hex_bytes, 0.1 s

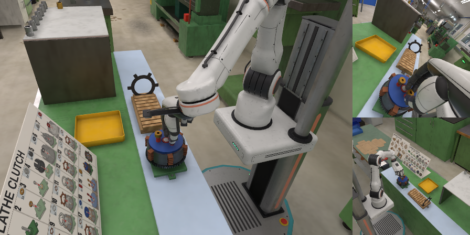R 3 522 616, -3 100 8, -20 -9 98, 13, tips 21 51 175, 33 83 176, 8 87 178, -14 58 83, -30 58 75. Base. Camera 1498, 2 59 81, 100 -4 0

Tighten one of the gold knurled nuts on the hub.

80680C7FE8007CBACBFFF8007E480C800800800800800800800800800800800800800800800
